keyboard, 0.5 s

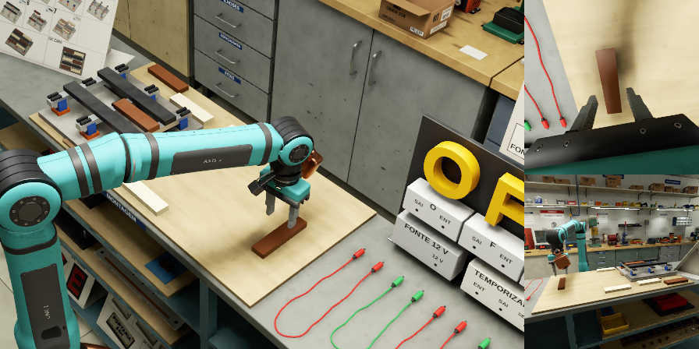R 106 1172 1189, -1 100 1, -78 -1 62, 52. Camera 2119, 3 66 75, 100 -5 0

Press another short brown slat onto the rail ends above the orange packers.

> d1 f5 s1 e2
